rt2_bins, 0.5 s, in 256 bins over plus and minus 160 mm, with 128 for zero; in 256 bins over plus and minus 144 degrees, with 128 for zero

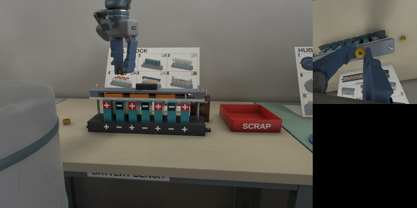R 436 -251 1001, 0 1 -100, 69 72 1, 24. Base. Camera -311 -275 1079, 96 -11 -25, -12 -99 -1

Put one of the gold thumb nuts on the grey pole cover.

0 115 22 131 128 128 161 255 128 128 128
